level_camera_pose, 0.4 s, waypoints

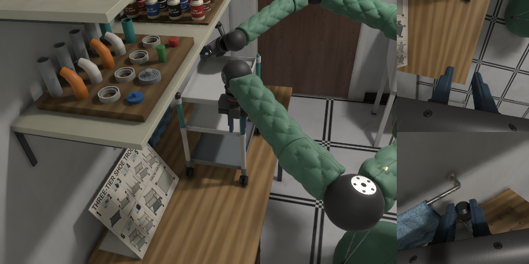R -64 842 1546, -68 46 58, 65 0 76, 22. L 47 820 958, -2 100 -1, 96 2 -29, 30. Base. Camera 1298, -6 65 76, 100 10 0
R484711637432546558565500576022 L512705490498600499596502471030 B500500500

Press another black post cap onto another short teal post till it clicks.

R484714636432546558565500576000 L512705489498600499596502471030
